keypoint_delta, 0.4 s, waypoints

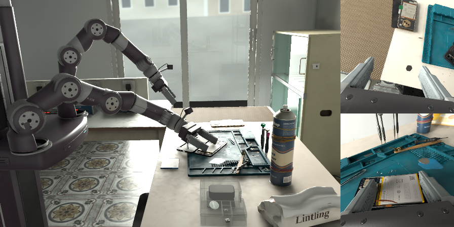R 139 469 1160, 78 40 -47, -49 -5 -87, 88. L -2 358 1495, 58 81 0, 1 -1 -100, 94. Camera 496, -1 28 96, 100 4 0

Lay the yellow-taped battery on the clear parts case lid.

R501500500502502502495501495 L500500500
